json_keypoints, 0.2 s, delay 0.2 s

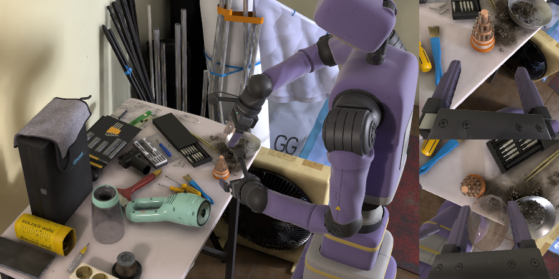R 393 -95 791, 34 21 -92, 52 -85 -1, 45. L 333 6 739, 59 -67 -45, -75 -66 0, 68. Camera -92 1243 1978, 29 -71 -65, -92 -40 3
{"right": {"points": [352.7, -121.0, 901.3, 376.1, -67.8, 791.3, 410.1, -123.2, 791.0]}, "left": {"points": [262.1, 86.3, 793.1, 299.5, -23.2, 738.7, 365.7, 34.8, 738.7]}}

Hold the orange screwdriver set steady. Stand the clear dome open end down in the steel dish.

{"right": {"points": [340.7, -184.4, 879.5, 377.6, -143.2, 769.4, 393.8, -197.0, 769.0]}, "left": {"points": [251.1, 91.8, 801.8, 288.1, -17.9, 747.7, 354.5, 39.8, 747.6]}}
